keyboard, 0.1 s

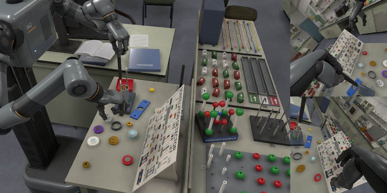R -109 642 640, 0 100 -1, 87 0 49, 44, tips 16 16 123, 26 77 124, 6 77 125, -13 41 66. L -110 583 972, 1 100 -2, -70 2 71, 6, tips 17 -34 123, 24 -58 125, 6 -55 124, -13 -42 56. Base. Camera 958, 1 66 75, 100 -2 0

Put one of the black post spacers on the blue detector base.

L> f2 x6
